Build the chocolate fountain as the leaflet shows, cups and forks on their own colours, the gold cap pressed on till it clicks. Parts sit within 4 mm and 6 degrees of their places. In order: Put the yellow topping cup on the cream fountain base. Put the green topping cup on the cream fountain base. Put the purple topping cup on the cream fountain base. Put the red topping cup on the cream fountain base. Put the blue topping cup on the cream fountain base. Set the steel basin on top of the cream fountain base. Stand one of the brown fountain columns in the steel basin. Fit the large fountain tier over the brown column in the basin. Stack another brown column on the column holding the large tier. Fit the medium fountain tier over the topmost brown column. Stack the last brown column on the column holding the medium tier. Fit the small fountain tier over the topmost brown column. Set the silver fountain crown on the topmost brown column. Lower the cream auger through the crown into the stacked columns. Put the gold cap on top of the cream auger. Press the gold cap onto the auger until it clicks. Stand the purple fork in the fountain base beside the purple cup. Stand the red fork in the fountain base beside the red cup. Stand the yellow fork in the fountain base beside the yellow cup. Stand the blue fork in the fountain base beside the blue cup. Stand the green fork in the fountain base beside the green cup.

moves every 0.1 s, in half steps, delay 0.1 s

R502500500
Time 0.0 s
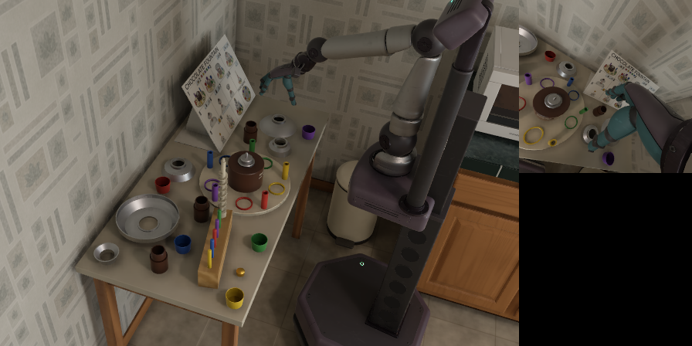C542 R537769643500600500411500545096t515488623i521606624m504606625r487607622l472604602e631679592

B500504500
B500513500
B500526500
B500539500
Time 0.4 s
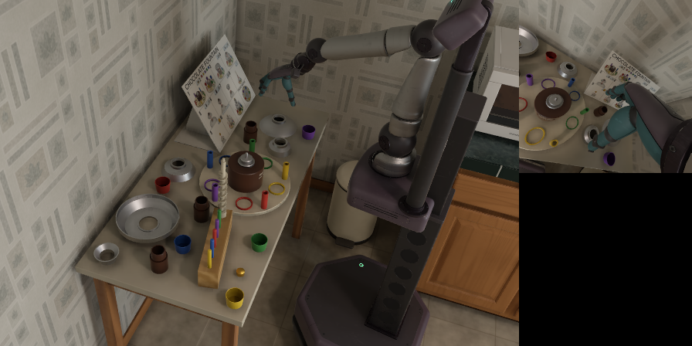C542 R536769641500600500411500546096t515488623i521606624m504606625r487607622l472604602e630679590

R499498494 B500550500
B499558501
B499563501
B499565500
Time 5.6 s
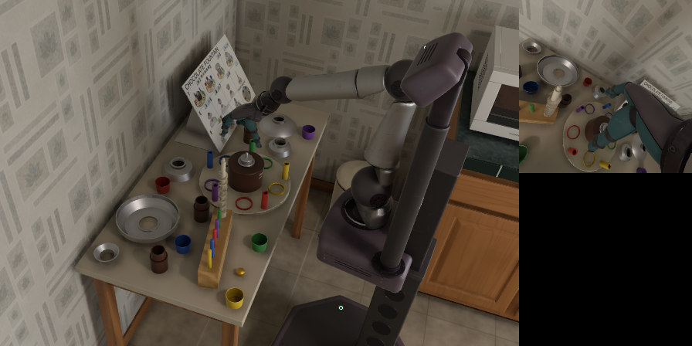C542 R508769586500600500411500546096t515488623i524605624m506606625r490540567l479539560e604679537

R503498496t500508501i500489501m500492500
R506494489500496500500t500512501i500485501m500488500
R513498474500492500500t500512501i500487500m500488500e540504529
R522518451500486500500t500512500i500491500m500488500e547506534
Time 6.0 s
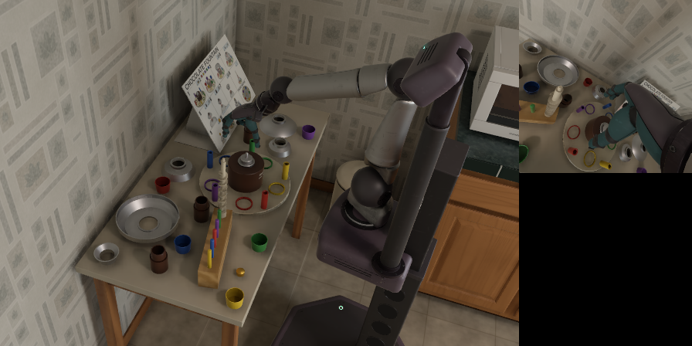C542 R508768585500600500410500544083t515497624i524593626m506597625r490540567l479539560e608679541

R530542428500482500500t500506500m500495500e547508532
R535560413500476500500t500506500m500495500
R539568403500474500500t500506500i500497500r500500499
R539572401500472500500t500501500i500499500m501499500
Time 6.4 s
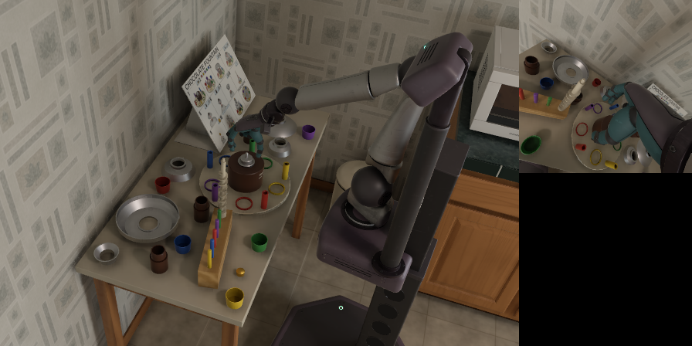C542 R512774575500600500407500536068t515505624i524587626m506590625r490540567l479539560e614680545

R539572399500472500500t500507500i500497500m500497500l500500499
R533574398500472500500t500499500i500501500m500498500l501500500
R528574395498472500500
R522576396498472500500
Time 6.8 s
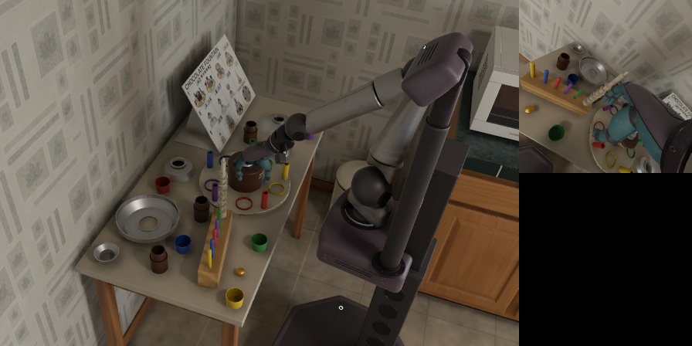C542 R519788555500600501402500518061t515510624i524585626m506586625r490540566l479539559e614680545

R516568405498474500500
R509550433500482500500
R505528458500490500500
R504514478500494502500
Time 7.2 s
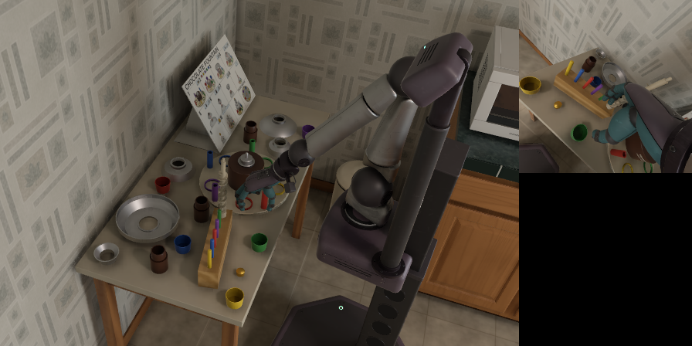C542 R522799541500600500400500505063t515508624i524586626m506586625r490540566l479539560e606679541

R503508484498496502500
R502510486498496500500e488500502
R500510488498496500500e486500500
R500508488500496500500
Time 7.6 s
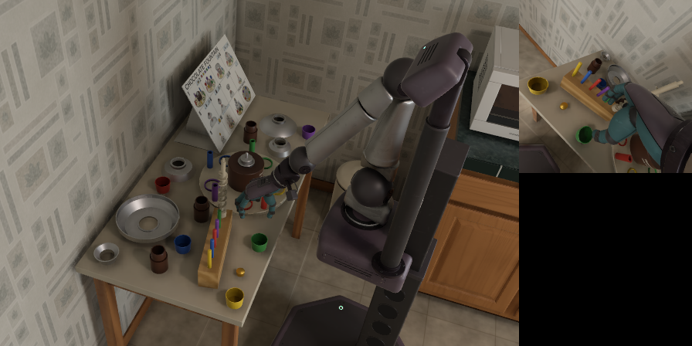C542 R522801537500600500400500502063t515508624i524586626m506586625r490540566l479539560e603679539

R496504489502496502500
R494502487503496505500e488500463
R498508488502496502500e481500456
R505516483498494498500e475502457
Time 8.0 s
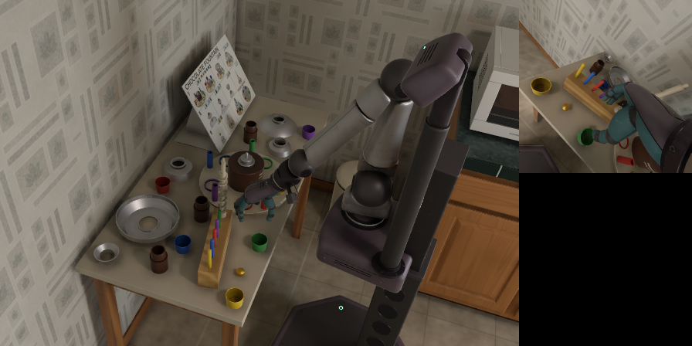C542 R521802535499600501400499500063t515508624i524586626m506586625r490540566l479539560e601679537

R507518483e473502467
R505516483496496497500e478502472
R501514484498496500500
R494528463500490500500
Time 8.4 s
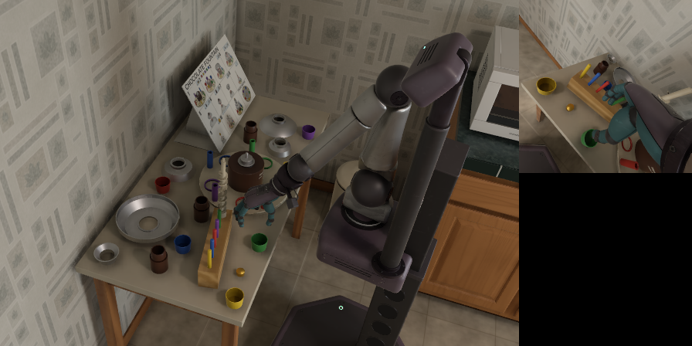C542 R521805532500600500400500497063t515508624i524586626m506586625r490540566l479539560e597679530

R487548433500482500500
R479566407500474500500
R475574398500472500500e412566349
R470574400498472500500e424574361
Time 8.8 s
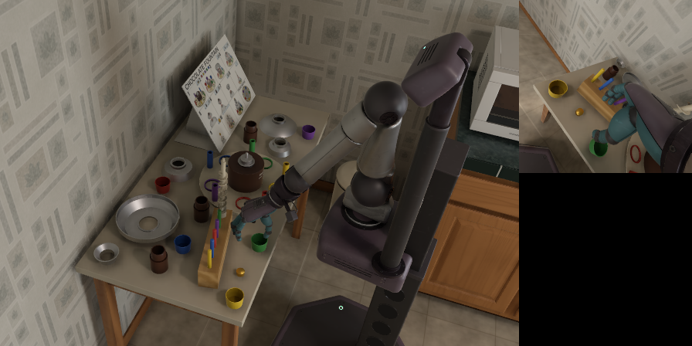C542 R519811523500600501401500488063t515508624i524586626m506586625r490540566l479539560e587683514

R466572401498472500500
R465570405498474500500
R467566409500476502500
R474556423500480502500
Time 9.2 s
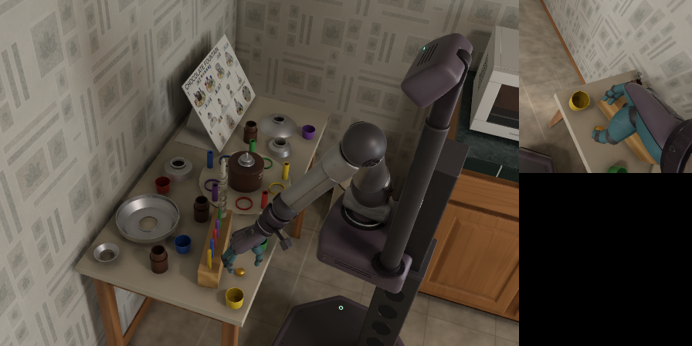C542 R514824505501600500404501472063t515508624i524586626m506586625r490540566l479539560e575696492

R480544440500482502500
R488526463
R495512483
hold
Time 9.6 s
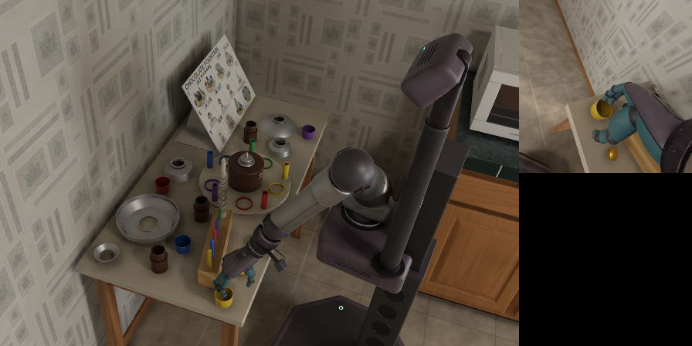C542 R509833494500600501408500461063t515508624i524586626m506586625r490540566l479539560e570705483

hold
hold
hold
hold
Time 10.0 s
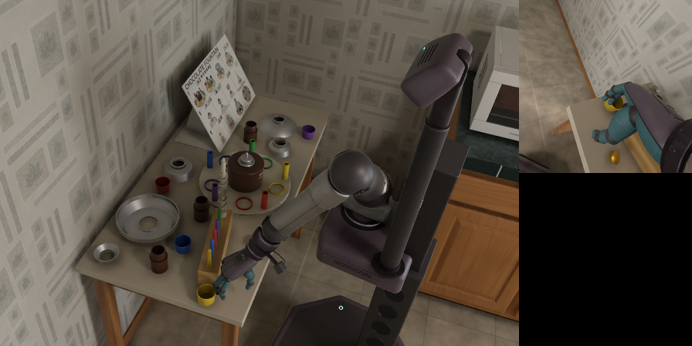C542 R509833493500600500408500461063t515508624i524586626m506586625r490540566l479539560e570706482

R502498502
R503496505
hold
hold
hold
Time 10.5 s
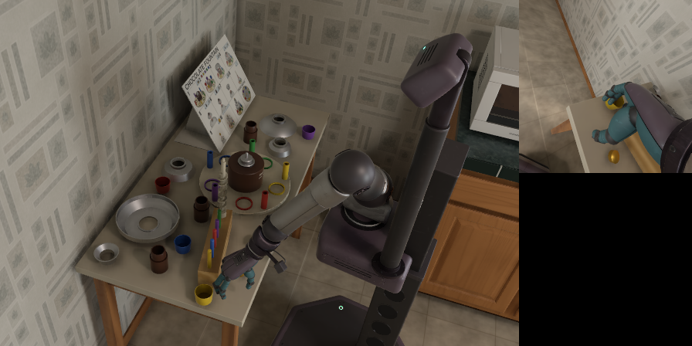C542 R509833493500600500408500461063t515508624i524586626m506586625r490540566l479539560e570705482

R492486501502500500500e505492505
R475474502506500503500e510484512
R443470503517500507500e509490508
R414476504527500511500e499506494
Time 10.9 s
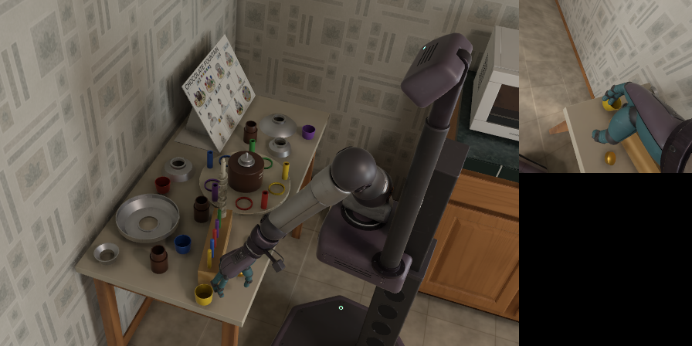C542 R507831493499600502408500461063t515508624i524586626m506586625r490540566l479539560e571704483

R398486501532500514500
R402496502532500514500
R429516502525500510500
R457532503513500506500
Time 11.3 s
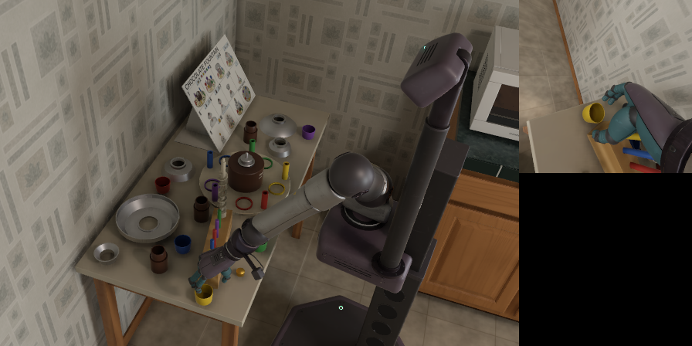C542 R490829494492598520408501461063t515508624i524586626m506586625r490540566l479539560e569706481

R481532503
hold
hold
hold
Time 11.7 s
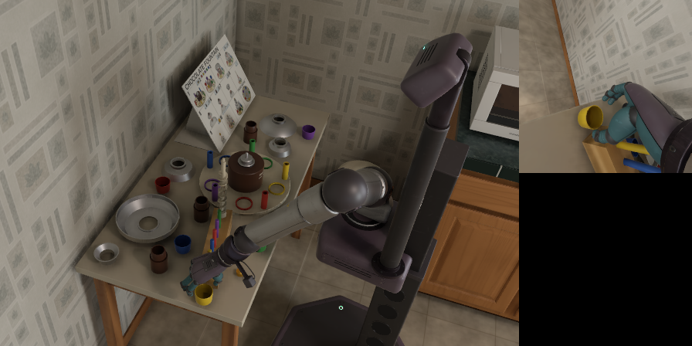C542 R486833495490597524408500461063t515508624i524586626m506586625r490540566l479539560e566714476

R504514503
R505530505500500502500
R505544505
R504546503
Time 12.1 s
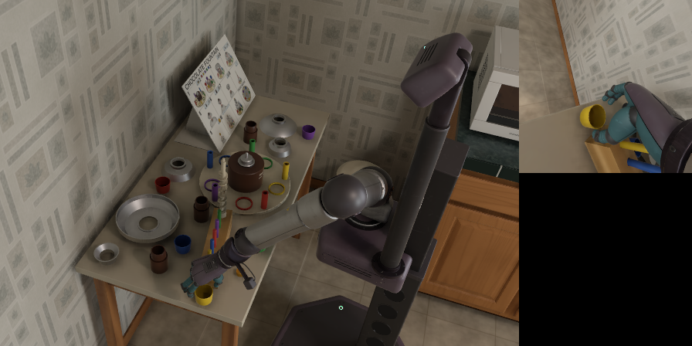C542 R486837495490597524408500461063t515508624i524586626m506586625r490540566l479539560e566719472

R502534502
R502520502
hold
hold
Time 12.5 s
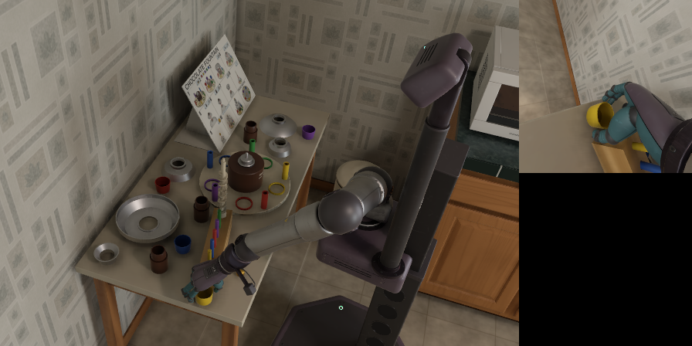C542 R486842495490597524408500461063t515508624i524586626m506586625r490540566l479539560e565724469

hold
Rt500505500i500496500m500495500
hold
Rt500505500i500495500m500495500
Rt500504500i500495500m500495500
Rt500504500i500495500m500495500
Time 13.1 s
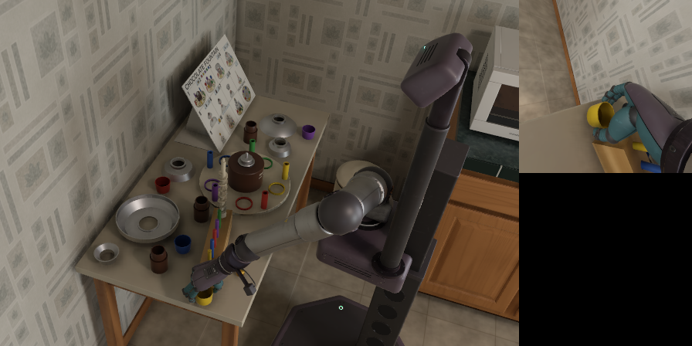C542 R486842495490597524408500461054t515512624i524582626m506581625r490540566l479539560e565724469

Rt500504500i500495500m500495500
Rt500504500i500495500m500495500
Rt500499500i500495500m500499500
Rt500503500i500499500m500499500
Rt501510499i499497499m500497499r500501498l500501498
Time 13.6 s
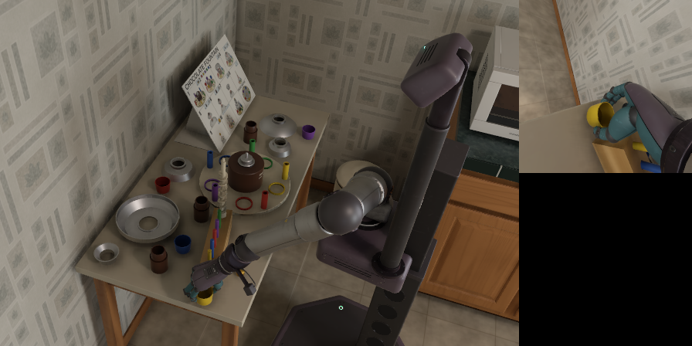C542 R486842495490597524408500461047t515514625i524576626m506576626r490540566l479539560e565724469

Rt501516498i499495499m500494498r500500497l500500497
Rt501515498i499494499m500493498
Rt501515498i499492499m500492498r500500497l501500497
Rr500500497
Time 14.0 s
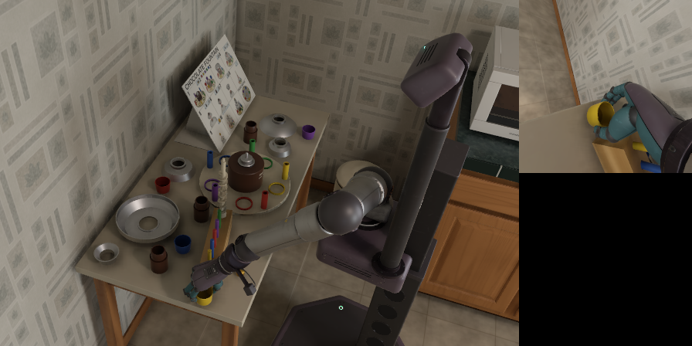C542 R486842495490597524408500461045t515516624i524576625m506576625r490540563l479539556e565724469

Rl501501498
Rr500500497l500500498
hold
Rr500501497l500500498
R502496500
R502478500e509482508
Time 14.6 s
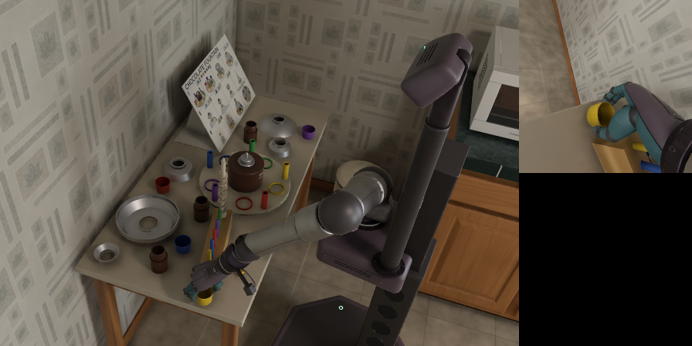C542 R486842495490597524408500461044t515516624i523576625m506575625r491541558l479540553e565724469

R502454500i500492499r499501499l500501499e514456523
R502422500e520420550
R502396500e525392579
R502378502t500515497r500501499l500501499
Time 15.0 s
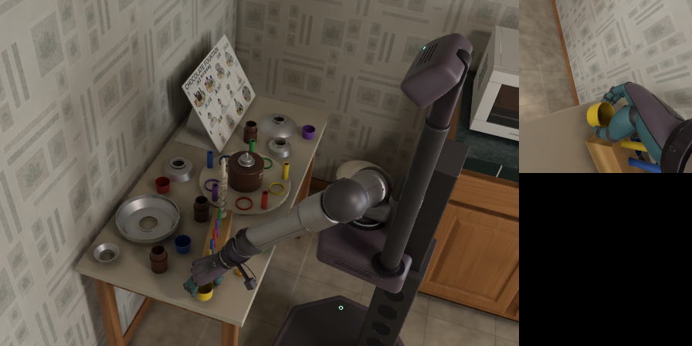C542 R486831495489597524408499461044t515516624i524576625m506575625r490541557l479541552e568713476

R502370502
R501366508
R498364514
R493364529e526414695
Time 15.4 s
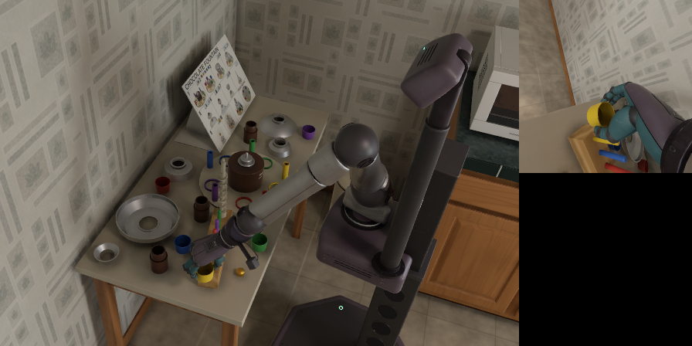C542 R487812495490597524408500461044t515516624i524576625m506575625r490542556l478542551e572696494

R489366543e534438672
R485380564e540460635
R482398582
R476424604t502515498r500501499
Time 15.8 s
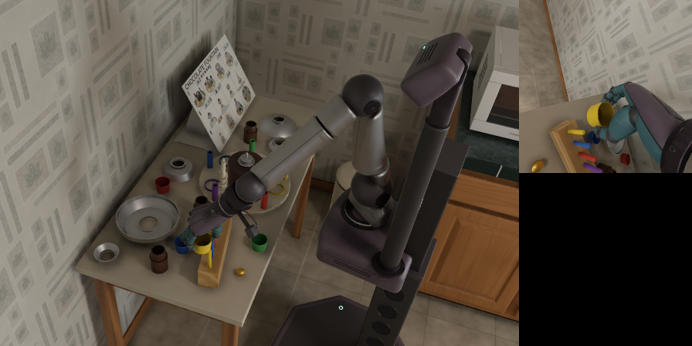C542 R484788506489597524408499461044t515516624i524576625m506575625r490542556l478542551e579682529

R472448619
R470472629
R469492635
R469508635
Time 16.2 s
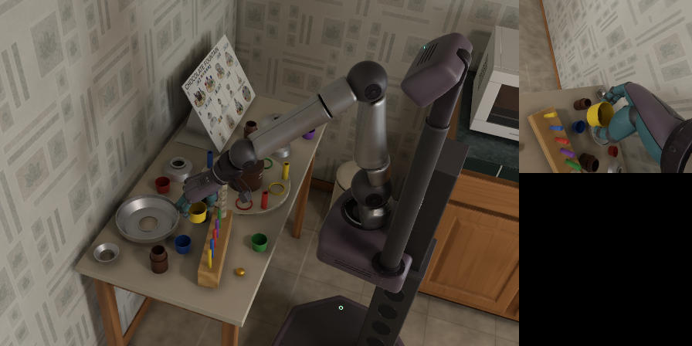C542 R479782523490597523408500461044t515516624i524576625m506575625r490543556l478542551e581681537

R469516637
R469522635
R473524635
R483526635
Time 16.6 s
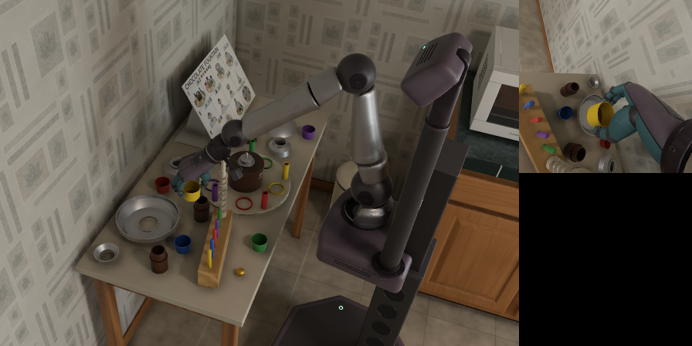C542 R473785546490597523408500461044t515516624i524576625m506575625r490543556l478542551e576683549

R498526633
R519528631
R538530626
R562530616
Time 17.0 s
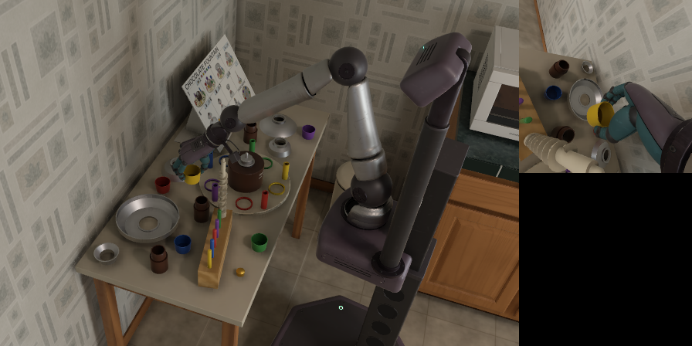C542 R473790569490597524408500461044t515516624i524576625m506575625r490543556l478542551e574688564

R582530603
R601530586
R611528574
R619526563
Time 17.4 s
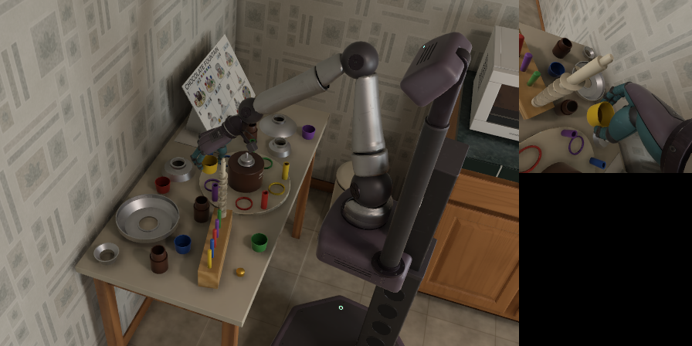C542 R486795586489597524408499461044t515516624i524576625m506575625r490543556l478542551e584691577

R622526559498502500500
R625526555
R625526555
R625526553
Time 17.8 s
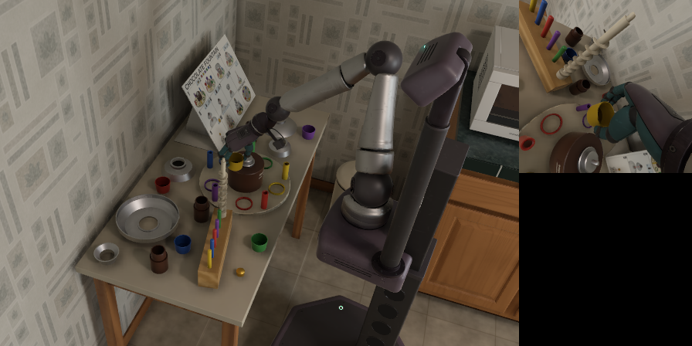C542 R507800597489597523408499462044t515516624i524576625m506575625r490543556l478542551e601693584

R625528553
R621540551
R614554548
R598576543
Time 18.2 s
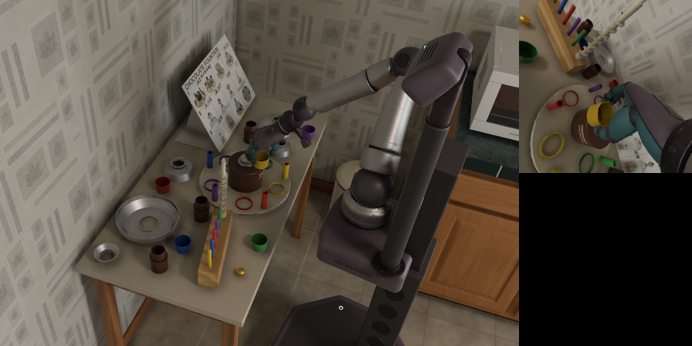C542 R530807607489597523408499462044t515516624i524576625m506575625r490543556l478542551e625700589

R581594536
R558608526
R538610517
R519598507
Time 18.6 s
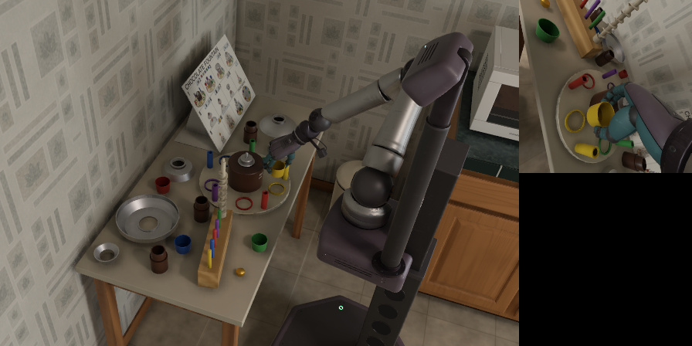C542 R541822612489597523408499462044t515516624i524576625m506575625r490543556l478542551e632709595

R508578501
R503548496
hold
hold
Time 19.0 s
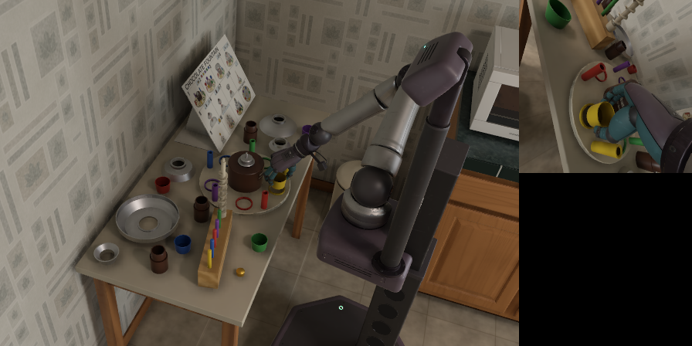C542 R543835613490597522408499462044t515516624i524576625m506575625r490543556l478542551e633720604

hold
hold
Rt503515498i498492499
hold
hold
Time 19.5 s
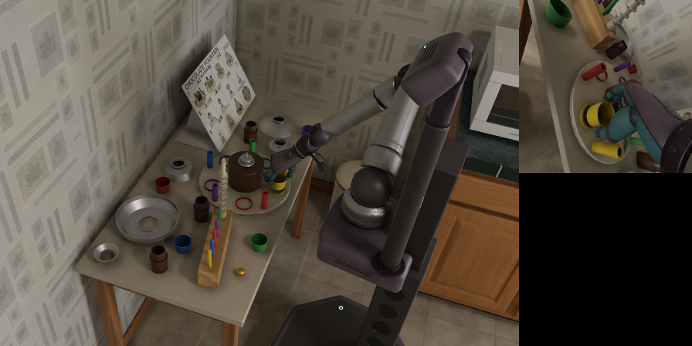C542 R543835613490597523408499462044t516516624i524576625m506575625r490543556l478542551e632720604

hold
Rt500515498
hold
hold
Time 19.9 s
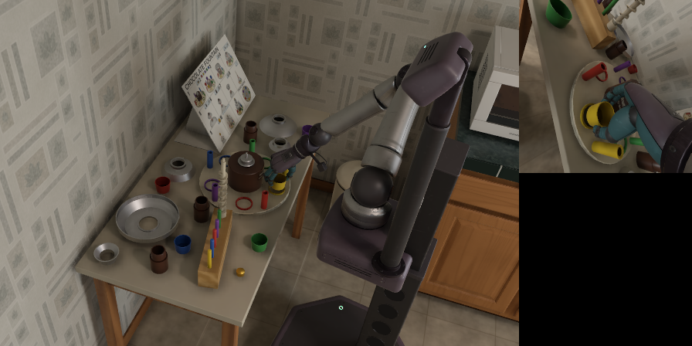C542 R543835613490597523408499462044t517516624i523576626m506575625r490543556l478542551e632720604

R498506500
R496514499
R496524499502500500500
R498528500
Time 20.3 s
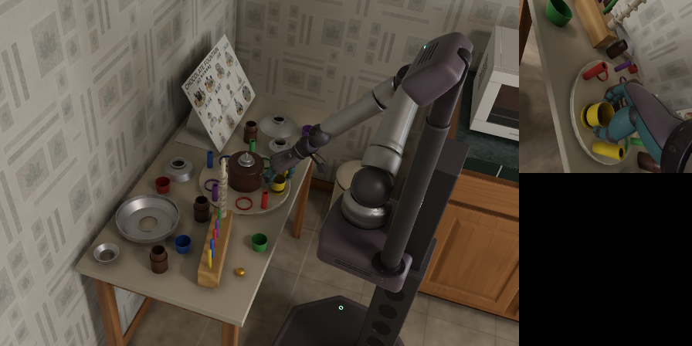C542 R542837613490597523408499462044t516516624i523576626m506575625r490543556l478542551e631722606

Rt499516498i500492499m500494499
R500510498
hold
hold
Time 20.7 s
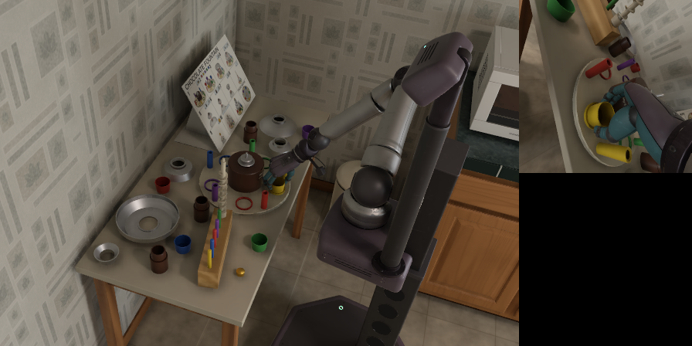C542 R542839613490597523408499462044t515516624i524576626m506575626r490543556l478542551e631724607

Rt501508499i499496499m500496499
Rt501500500i499500500m500499500
Rt501498500i500502500m500502500
Rt500496500i500504500m500504500
Rt500493500i500509500m500509500r500499502l500499501
Rt500494500i500507500r500498506l501497503
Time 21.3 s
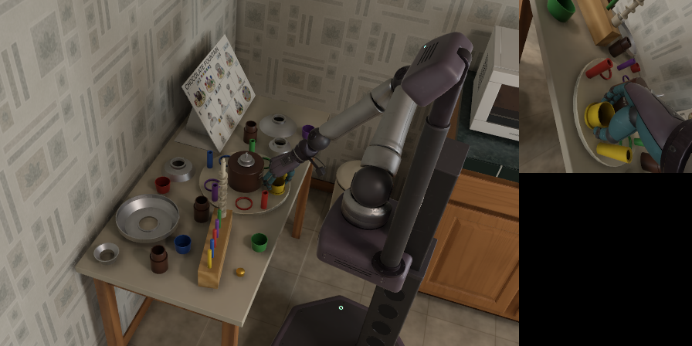C542 R542840613490597523408499462051t515513624i524579626m506579626r490543556l478542551e631724607

Rt500497500i500504500m500505500r500499504l501498505
Rm500501500r500497504
Rr500499505l500500502
Rl500500502
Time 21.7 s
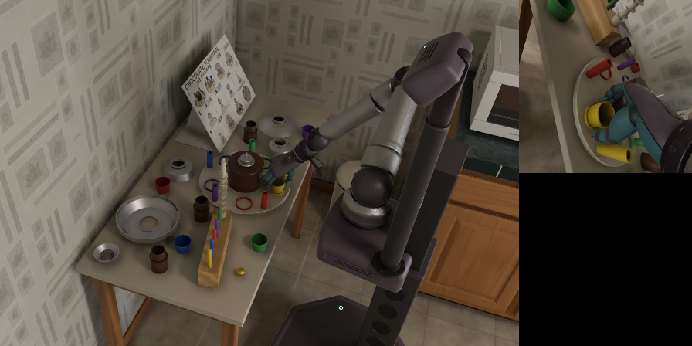C542 R542840613490597523408499462061t515509624i524585626m506585626r490540561l479539556e631724607

hold
Rr500500502l500500502
hold
Rr500500501l500500502
R500488498
R500468498
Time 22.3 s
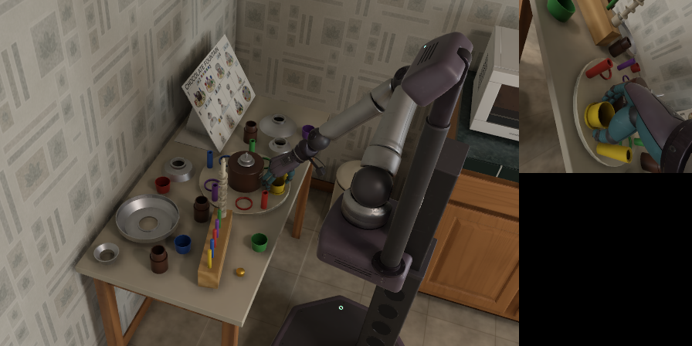C542 R542840613490597523408499462061t514509624i524585626m506585626r490540566l478539558e631724607

R499438496
R498410488
R493400468498498500500t501499500i500502500m500502500
R488406439496494497500
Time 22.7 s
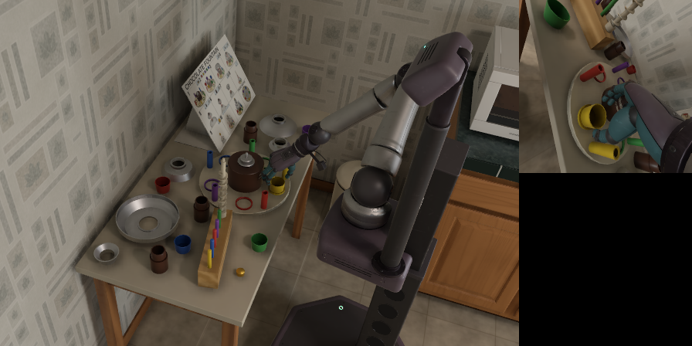C542 R542831613490597524408499462061t514509624i524585626m506585626r490540566l478539559e632717602

R480432412493486495500
R474464390489480492500t500499500e458454473
R470494379485476491500e444474497
R467514373485476491500
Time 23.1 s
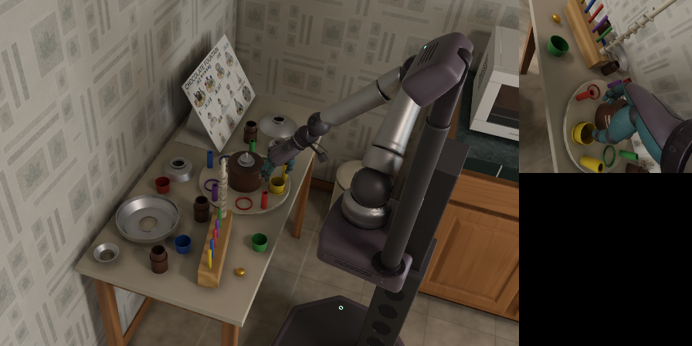C542 R539818599491598520410500456063t515508624i524586626m506586626r490540566l478539559e629705592

R467522371485478491500
R467524371487480492500
R469524371487480492500
R469524371487480492500
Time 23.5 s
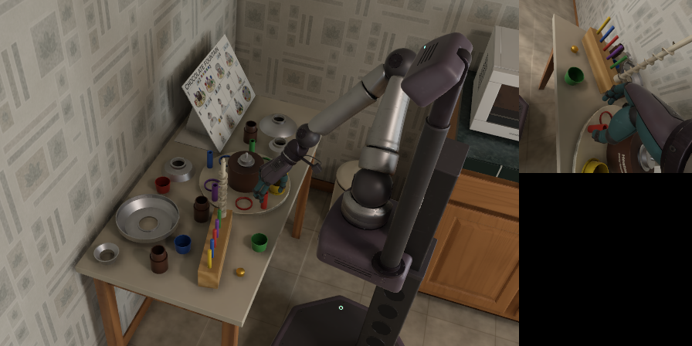C542 R534821577494599510417501444064t515508624i524586626m506586626r490540566l478539559e616704595

R470526375487480492500
R473530386487482494500
R479538409491484494500
R488546441
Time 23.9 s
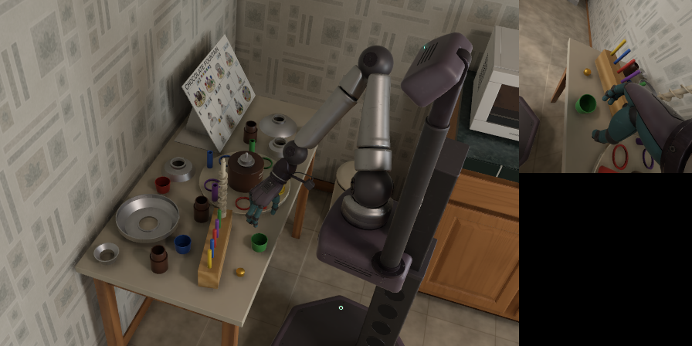C542 R528826555499600503424501435064t515508624i524586626m506586626r490540566l478539559e598705599

R495542471
R500528488
hold
hold
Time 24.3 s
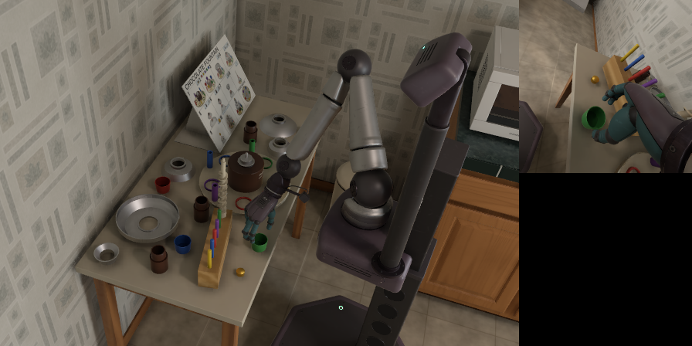C542 R527833548500600500427500432064t515508624i524586626m506587626r490540566l478539559e586712603

hold
R502516500
R500532500
R500544500
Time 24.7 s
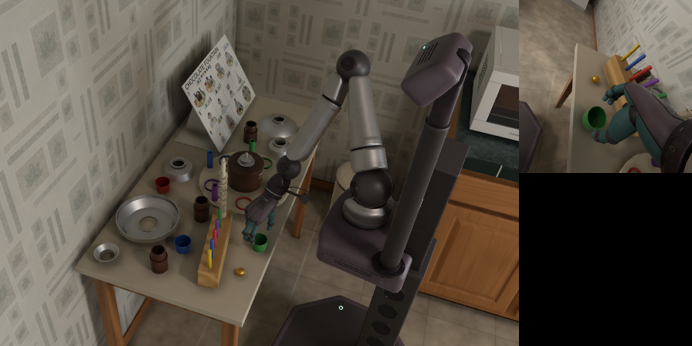C542 R527834547500600500427500432064t515508624i524586626m506587626r490540566l478539559e585714604

R500544502500502500500
R502532500
R502518500
hold
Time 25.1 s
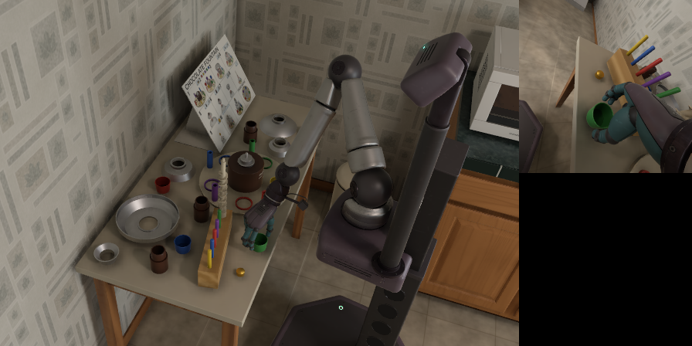C542 R527841548500600500427500432064t515508624i524586626m506587626r490540566l478539559e581719607

hold
hold
Rt500505500i500496500m500495500
hold
Ri500496500m500495500
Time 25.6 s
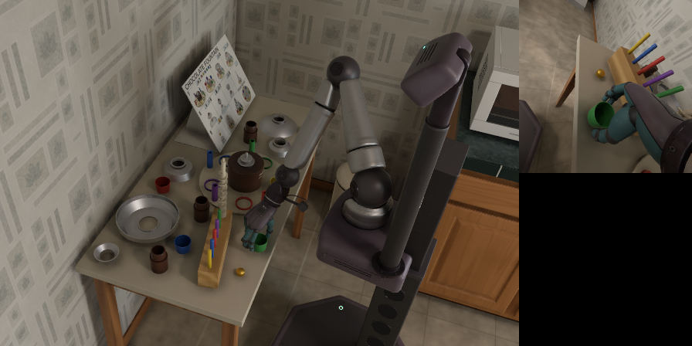C542 R527842548500600500426500432060t515509624i524585626m506584626r490540566l478539559e581720608

Rt500504500i500495500m500495500
Rt500504500i500495500m500495500
Rt500504500i500495500m500494500
Rt500504500i500495500m500494500
